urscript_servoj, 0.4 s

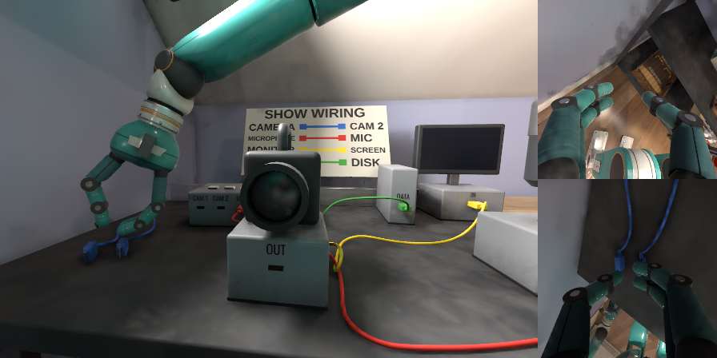R joints 136 38 -113 77 139 -48 132, 575 55 832, -2 41 -91, 4 -91 -41, 13, tips 0 -15 145, 12 16 146, -12 15 146. L joints -24 27 -16 127 -6 -25 147, 237 236 547, 68 -18 -71, 23 -87 44, 40, tips 0 29 145, 12 -28 146, -12 -28 146. Torso joints 352. Base. Camera 177 -32 934, 93 -35 -12, -35 -94 0
servoj([2.3813, 0.6718, -1.9785, 1.3431, 2.4253, -0.8309, 2.3028]) # right
rq_move(228) # right
set_thumb([0.000, -0.015, 0.145]) # right
set_index([0.012, 0.016, 0.146]) # right
set_middle([-0.012, 0.015, 0.146]) # right
servoj([-0.4193, 0.4745, -0.2739, 2.2196, -0.1013, -0.4308, 2.5612]) # left
rq_move(174) # left
set_thumb([0.000, 0.029, 0.145]) # left
set_index([0.012, -0.028, 0.146]) # left
set_middle([-0.012, -0.028, 0.146]) # left
set_torso([0.352])
set_base([0.000, 0.000, 0.0000])

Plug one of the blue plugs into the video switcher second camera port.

servoj([2.2471, 0.7969, -1.9063, 1.4274, 2.4099, -0.6885, 2.2168]) # right
rq_move(253) # right
set_thumb([0.000, -0.010, 0.144]) # right
set_index([0.012, 0.010, 0.145]) # right
set_middle([-0.012, 0.010, 0.146]) # right
servoj([-0.4187, 0.4736, -0.2743, 2.2153, -0.1016, -0.4290, 2.5613]) # left
rq_move(175) # left
set_index([0.012, -0.027, 0.146]) # left
set_middle([-0.012, -0.028, 0.147]) # left
set_torso([0.353])
set_base([0.000, 0.000, 0.0002])
